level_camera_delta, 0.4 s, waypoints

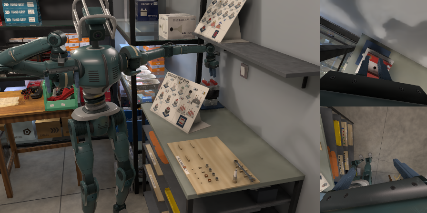R -414 424 1183, 0 100 0, -82 0 -57, 110. L 393 618 2027, 21 97 13, 49 1 -87, 25. Base. Camera 842, 0 40 92, 100 -1 0

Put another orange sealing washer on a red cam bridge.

R500500500 L505487417522501479500 B500500500
